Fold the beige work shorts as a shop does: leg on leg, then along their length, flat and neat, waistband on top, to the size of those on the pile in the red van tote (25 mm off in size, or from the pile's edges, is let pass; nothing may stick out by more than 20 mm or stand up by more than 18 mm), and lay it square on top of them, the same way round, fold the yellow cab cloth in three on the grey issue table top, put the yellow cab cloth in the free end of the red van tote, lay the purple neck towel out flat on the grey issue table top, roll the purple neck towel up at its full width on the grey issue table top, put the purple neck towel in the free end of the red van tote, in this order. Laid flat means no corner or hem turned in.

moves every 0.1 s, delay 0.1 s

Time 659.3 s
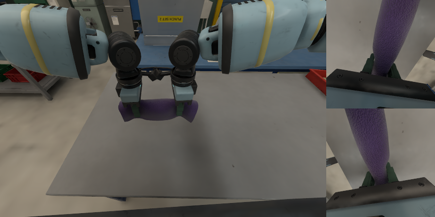C548 R513581324500600499496500600029e581506293 L476581322500600500504500400033e410509288 E497548

B502487498
B502486498
B502484498
B502483498
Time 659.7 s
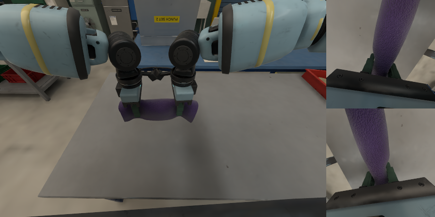C548 R513581323500600499496500600029e581506293 L476581322500600500504500400033e410509288 E497548

B502482498
B502482498
B502481498
B502480497
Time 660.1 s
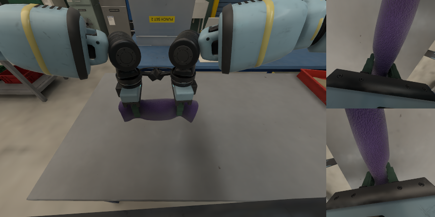C548 R513581324500600499496500600029e581506293 L476581322500600500504500400033e410509288 E497548

B503478497
B503477497
B503476498
B503476497
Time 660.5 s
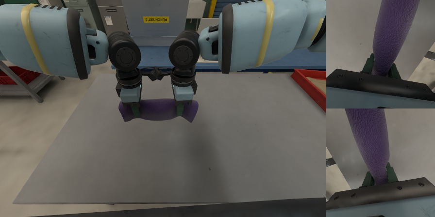C548 R513581324500600500496500600029e581506293 L476581322500600500504500400033e410509288 E497548

B503475497
B503474497
B503473497
B503472496
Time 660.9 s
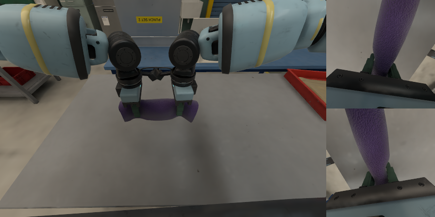C548 R513581324500600499496500600029e581506293 L476581322500600500504500400033e410509288 E497548

B503471496
B503470496
B504470496
B504469496
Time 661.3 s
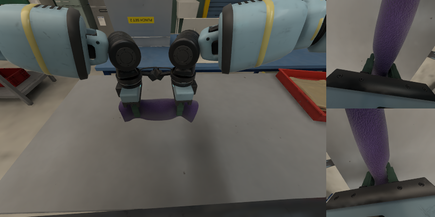C548 R513581324500600499496500600029e581506293 L476581322500600500504500400033e410509288 E497548

B504468497
B504467497
B504467496
B504466495
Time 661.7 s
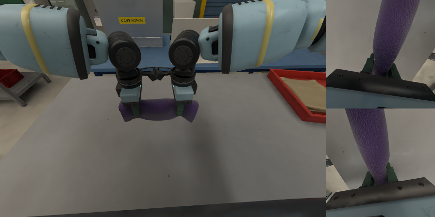C548 R513581323500600499496500600029e581506293 L476581322500600500504500400033e410509288 E497548

B504466495
B504465496
B504464496
B504463496
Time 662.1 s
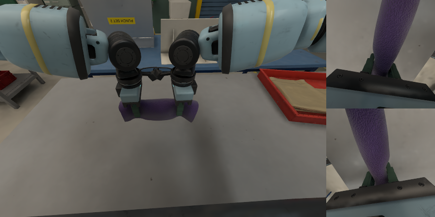C548 R513581323500600499496501600029e581506293 L476581322500600500504500400033e410509288 E497548

B504463495
B504463495
B504462495
B505461496
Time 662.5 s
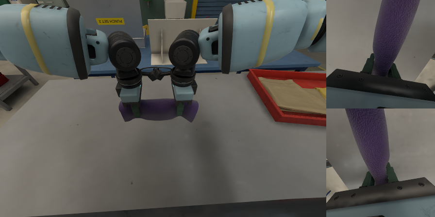C548 R513581324500600499496500600029e581506293 L476581322500600500504500400033e410509288 E497548

B505461495
B504461495
B504460495
B505459495
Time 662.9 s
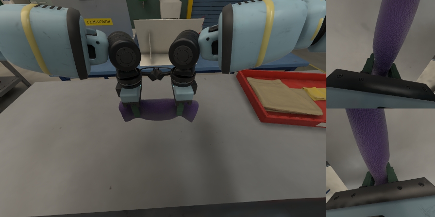C548 R513581323500600499496501600029e581506293 L476581322500600500504500400033e410509288 E497548

B505459495
B505459495
B505459495
B505459495
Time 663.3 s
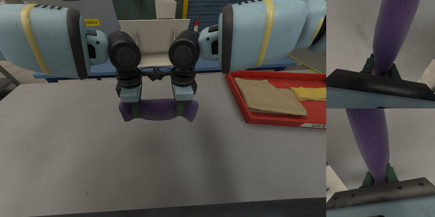C548 R513581323500600499496501600029e581506293 L476581322500600500504500400033e410509288 E497548

B504459495
B504458495
B505458495
B505458495
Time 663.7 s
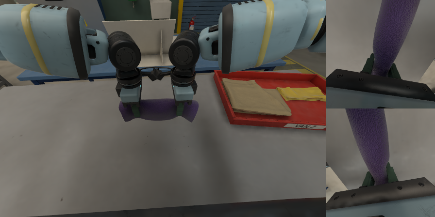C548 R513581323500600499496501600029e581506293 L476581322500600500504500400033e410509288 E497548

B505458495
B505458495
B505458495
B505458495
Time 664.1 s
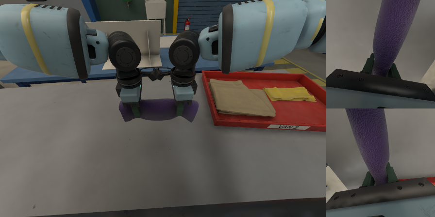C548 R513581323500600499496500600029e581506293 L476581322500600500504500400033e410509288 E497548

B505457494
B505458494
B505458495
B505458495
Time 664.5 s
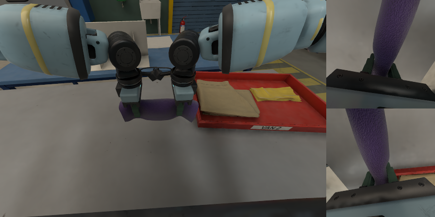C548 R513581323500600499496501600029e581506293 L476581322500600500504500400033e410509288 E497548

B504458495
B504458495
B505458495
R500500500500500500497 B505459495
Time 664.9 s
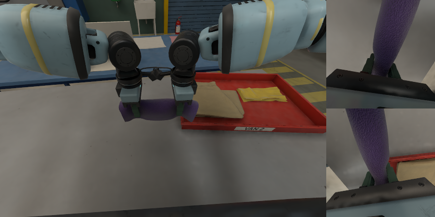C548 R513581323500600499496501600029e581506293 L476581322500600500504500400033e410509288 E497548

B505459495
B505459495
B505460495
B504460495
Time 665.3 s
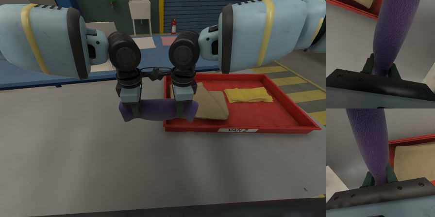C548 R513581324500600499496501600028e581506293 L476581322500600500504500400033e410509288 E497548

R500500500500500500496 B504460495
R500499500500500500509 B504460495
R500500500 B499505501
hold
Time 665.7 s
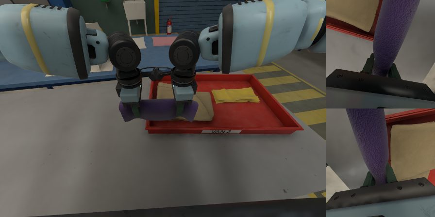C548 R513581324500600499496501600028e581506293 L476581322500600500504500400033e410509288 E497548

hold
hold
hold
hold
